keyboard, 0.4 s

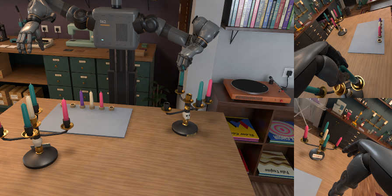R -534 302 1109, 11 98 -16, -18 -14 -97, 96, tips 17 -13 122, 29 106 123, 6 107 125, -18 107 121. L 195 375 1120, -12 98 15, 82 1 57, 10, tips 16 -31 123, 24 -57 125, 6 -56 125, -14 -43 56. Camera 1557, 2 44 90, 100 -3 0

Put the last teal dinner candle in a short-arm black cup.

L> a2 f20 w1 x10
